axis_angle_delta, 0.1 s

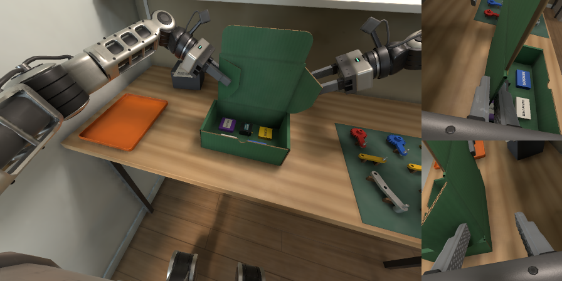R 565 -179 151, 11 84 -53, 99 -13 0, 62. L 564 38 151, -11 -84 -53, -99 14 0, 8. Base. Head 9 49. Camera 117 12 392, 65 11 -75, 16 -99 0

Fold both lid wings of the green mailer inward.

right position: -0.9 -0.5 0.0; rotation: -0.16 -0.99 0.00 3.2; gripper: 6.2
left position: -0.3 0.0 -0.1; rotation: -0.16 -0.97 0.16 3.2; gripper: 0.5
base: 0.0 0.0 0.0
head: -0.2 -0.1
